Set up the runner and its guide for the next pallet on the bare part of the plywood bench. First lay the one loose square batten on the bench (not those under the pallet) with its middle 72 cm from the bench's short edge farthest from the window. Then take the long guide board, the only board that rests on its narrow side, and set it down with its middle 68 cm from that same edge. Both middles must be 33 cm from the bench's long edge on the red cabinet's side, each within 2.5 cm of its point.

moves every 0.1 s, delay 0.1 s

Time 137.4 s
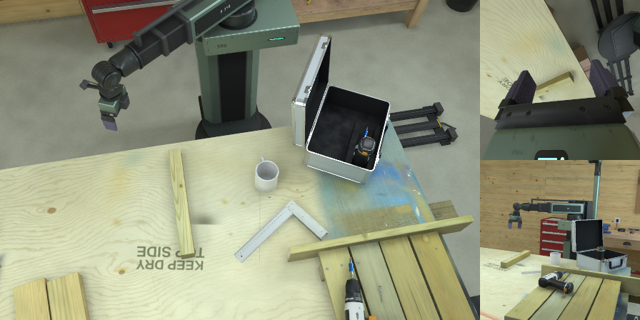C560 R404781453492600495521506598094e425733474

hold
B500495500
B500481500
B500466500
B500456500
B500455500
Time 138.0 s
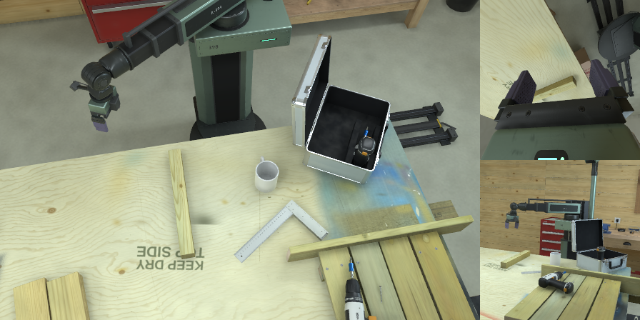C560 R391781451492600495521506598094e412733471

B500463500
B500479500
hold
hold
hold
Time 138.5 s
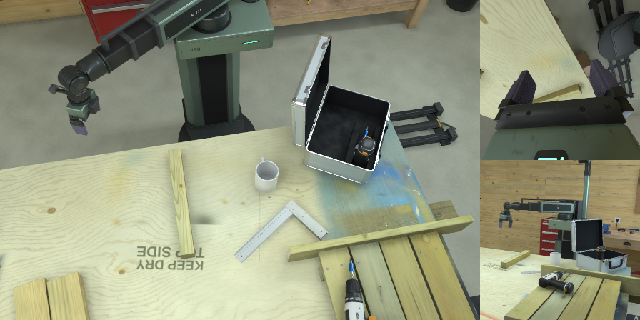C560 R381781449492600495521506598094e402733469

hold
hold
hold
hold
R499500498499503501500
R498499496497508501500
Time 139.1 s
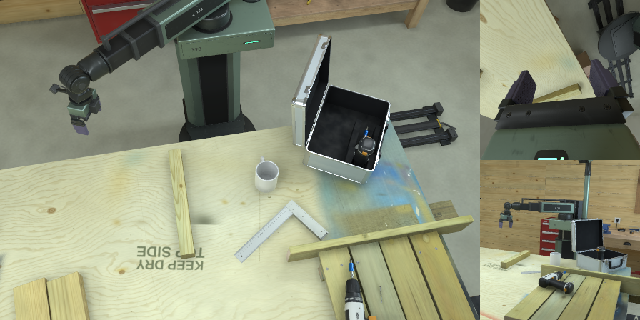C560 R381781449492600495523507597094e402733469

R497499493495514502500
R496499490493520503500
R495498487490525503500
R494497486488529502500
R493495484485532501500
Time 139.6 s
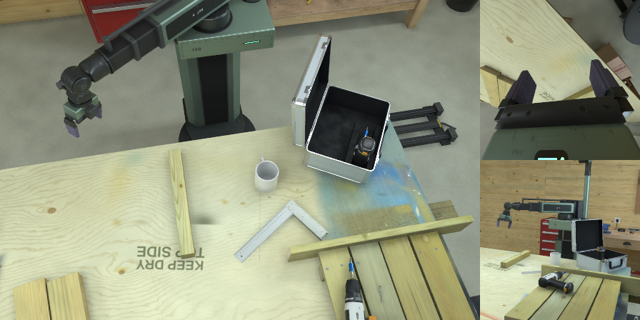C560 R378780443483597485559522578094e404733469

R492493482482535500500
R492492481480537499500
R493491480479538497500
R493490480477538495500
R494488481475536494500
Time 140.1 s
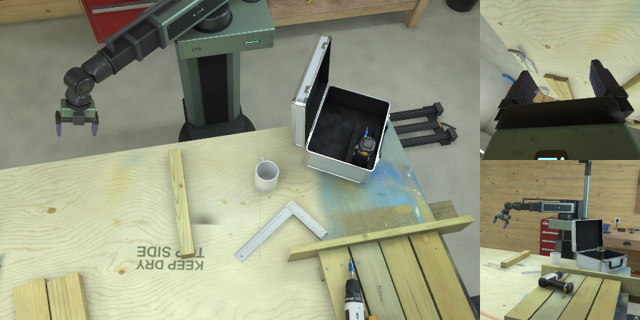C560 R374776432468589466593536509094e406733467

R495487482474534493500
R495487483474532491500
R496487484475529490500
R497488486477525491500
R498489489480520491500
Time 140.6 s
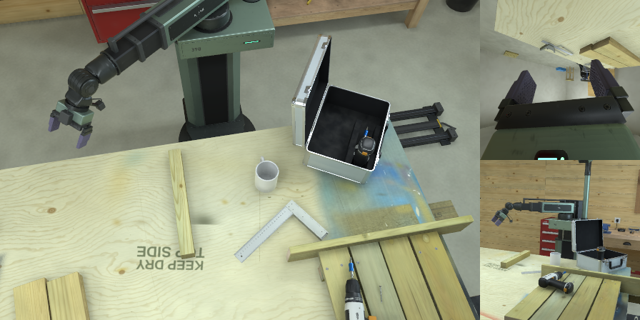C560 R371769423456574450582510443094e409733467

R498490491483516492500
R498491493486512494500
R499494495491508496500
R500497498495504497500
hold
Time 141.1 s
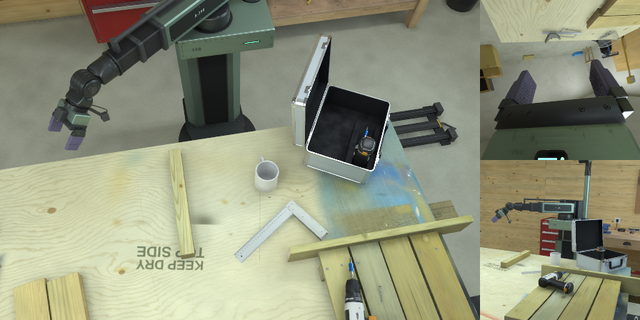C560 R370766420452567443568487428094e410733467

R500499500
hold
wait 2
R503499498499501498500
R509499495495504494500
R518500491491507489500
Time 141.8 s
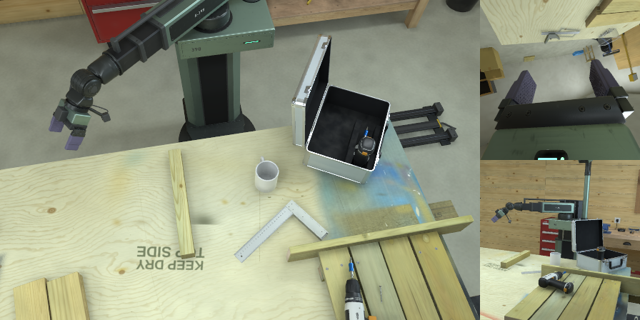C560 R372765419454567442565482426094e411733466

R526500488488509484500
R533499485485512478500
R540498483483515472500
R547497482481517467500
R552496482481518463500
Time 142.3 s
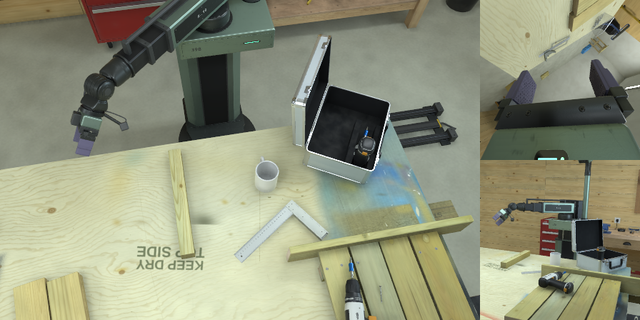C560 R392765410467565432527437427094e422733464

R556495483482518459500
R558495485484519456500
R558494487487519454500
R558493490489518453500
R556492492491516454500
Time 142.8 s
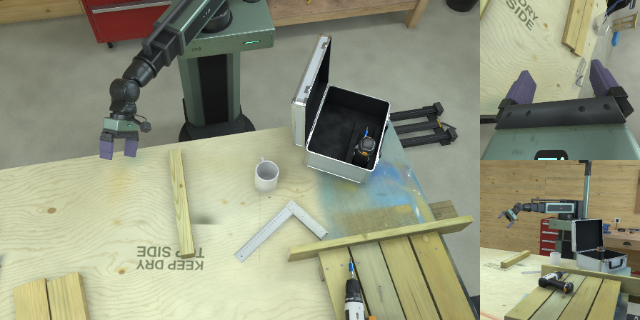C560 R423762402491560420443431454094e438733463

R553492495494515457500
R547493497496513460500
R540493498498510465500
R533494499500508471500
R526495500501506477500
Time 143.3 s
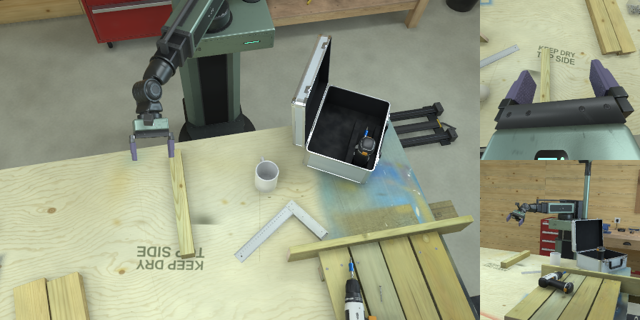C560 R447758399511552415404485478094e449733464

R517496501500504484500
R509498501500502492500
R503500500500500497500
R501500500
R500500500
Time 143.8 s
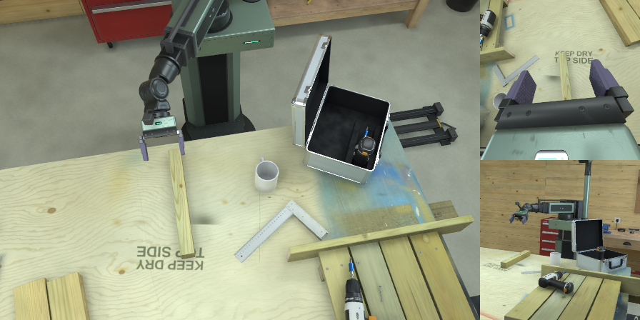C560 R452757399516550415402500482094e451733465

hold
hold
R500503500e500504500
R500508500e500509500
R500514500e500514500
R500518500e500518500
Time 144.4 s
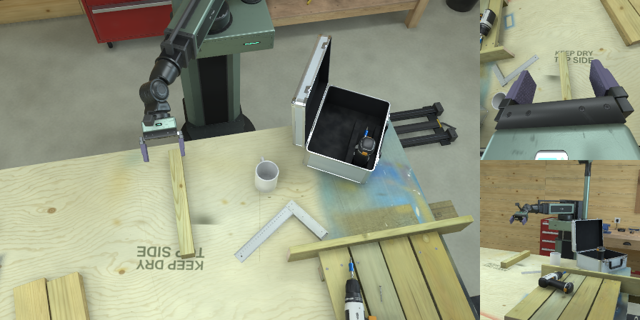C560 R452761399516550415402500481094e451736465

R500522500e500520500
R500526500e500521499
R500528500e500522498
R500527500e500522499
R500526500e500522499
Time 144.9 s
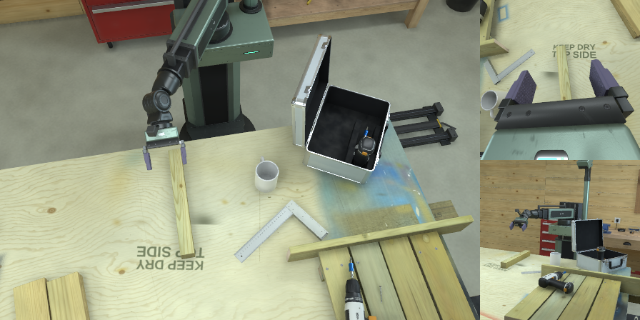C560 R452774399516552416402500481094e451748464

R500525500e500521500
R500525500e500522500
R500524500e500521500
R500524500e500521500
R500526500e500522499
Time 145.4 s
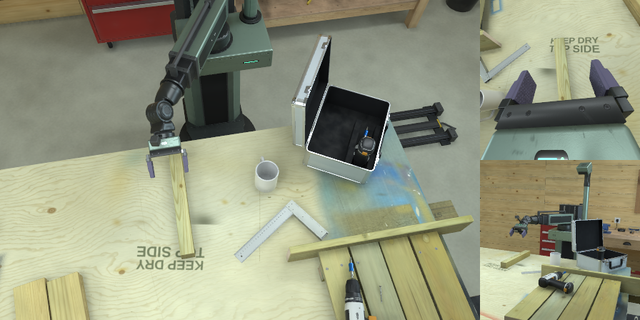C560 R452786399516551416402500481094e452761464

R500526500e500521499
R500525500e500522500
R500524500e500522500
R499525500e500522500
R499526500e500521500
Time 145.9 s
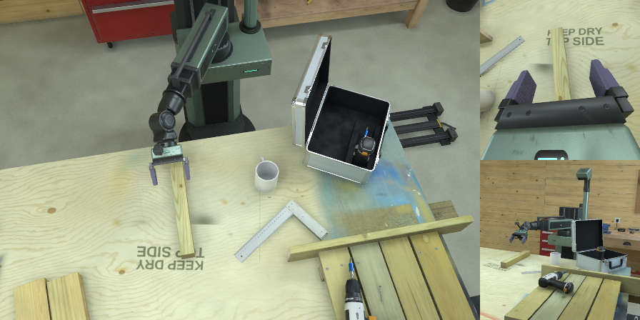C560 R452798399516552416402500481094e451773464

R500525500e500522500
R500525500e501522500
R500525500e501521500
R500525500e501522500
R500523500e501522501
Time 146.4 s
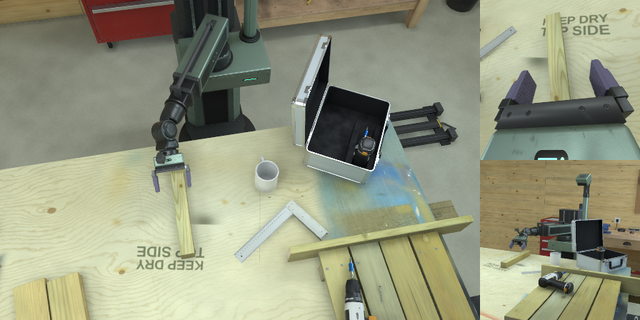C560 R451811399516552416402500482094e451786464

R500518500e500521502
R500513500e500515502
R500507500e501507501
hold
hold
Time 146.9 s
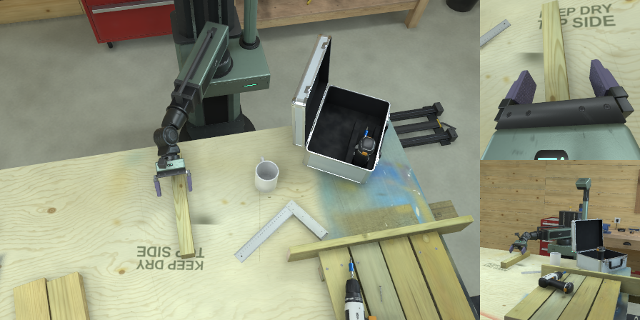C560 R451817399516550415402500482094e451793465

R505499495
R510501489
R511506487504500501500
R509511490507500502500
R505511495508500502500
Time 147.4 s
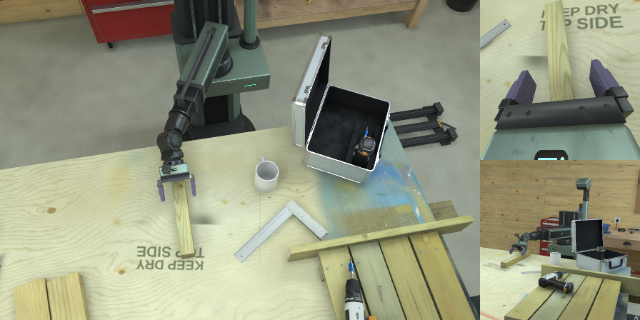C560 R456819395515555418402500482094e455792459

R502509499507500501500
R500507500505500501500
R500506500504500501500
hold
R500501500501500500500
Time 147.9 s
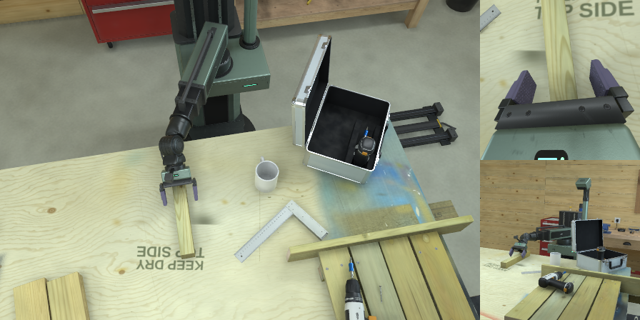C560 R456823394514562423402500482094e455792456

hold
R500500500500500500460
R500500501500500500460
R500500500500500500460
hold
R500500500
R500500500500500500460
R500500500500500500460
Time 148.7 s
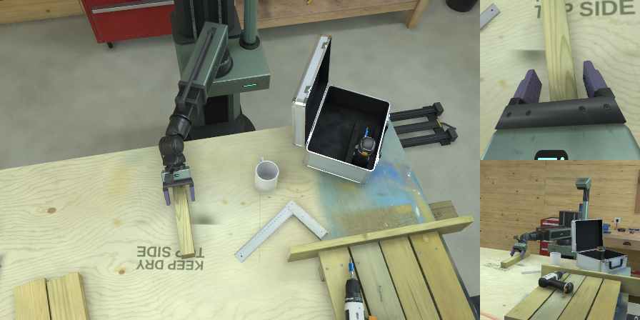C560 R456823394514562423402500482059e455792456

R500500500500500500460
R500500500500500500460
R500500500500500500490
R500500500500500500490
R500500500500500500490
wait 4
R500498500
R500491500e500491500
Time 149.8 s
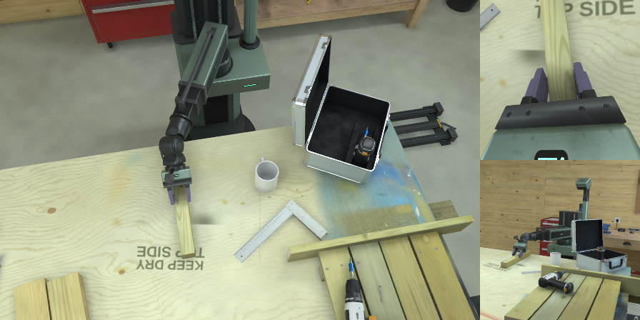C560 R456823394514562423402500482045e455792456

R500484501e500484500
R500481501e500481501
R499484501e500485501
hold
R500498500
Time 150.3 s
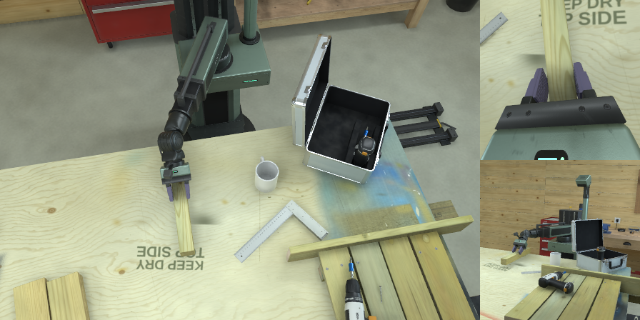C560 R456815394514562423402500482045e455785456

hold
hold
hold
R499499493
R497499484
